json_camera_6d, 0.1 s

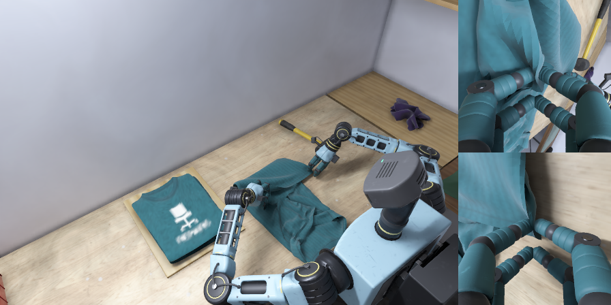R 366 81 1513, -42 75 51, 61 -18 77, 0, tips 18 -8 130, 19 7 129, -19 4 130, -19 -7 130. L 140 158 1383, 51 0 86, 20 -97 -12, 0, tips 19 9 129, 19 -6 128, -19 -5 127, -19 5 127. Base. Camera 2049, -5 -71 -71
{"right": {"position": [0.366, 0.081, 1.513], "rotation": [-0.673, -0.636, 0.378, 0.606, -0.181, 0.774], "gripper": 0.000, "thumb": [0.018, -0.008, 0.130], "index": [0.019, 0.007, 0.129], "middle": [-0.019, 0.004, 0.130], "ring": [-0.019, -0.007, 0.130]}, "left": {"position": [0.140, 0.158, 1.383], "rotation": [-0.838, -0.235, 0.492, 0.200, -0.972, -0.123], "gripper": 0.000, "thumb": [0.019, 0.009, 0.129], "index": [0.019, -0.006, 0.128], "middle": [-0.019, -0.005, 0.127], "ring": [-0.019, 0.005, 0.127]}, "base": [0.000, 0.000, 0.000]}

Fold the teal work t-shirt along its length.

{"right": {"position": [0.372, 0.079, 1.522], "rotation": [-0.726, -0.601, 0.333, 0.580, -0.275, 0.767], "gripper": 0.000, "thumb": [0.018, 0.000, 0.126], "index": [0.019, -0.006, 0.124], "middle": [-0.019, -0.009, 0.123], "ring": [-0.019, 0.005, 0.123]}, "left": {"position": [0.144, 0.146, 1.386], "rotation": [-0.848, -0.200, 0.491, 0.164, -0.980, -0.116], "gripper": 0.000, "thumb": [0.019, -0.009, 0.119], "index": [0.019, 0.020, 0.111], "middle": [-0.019, 0.019, 0.112], "ring": [-0.019, -0.019, 0.112]}, "base": [0.000, 0.000, 0.000]}
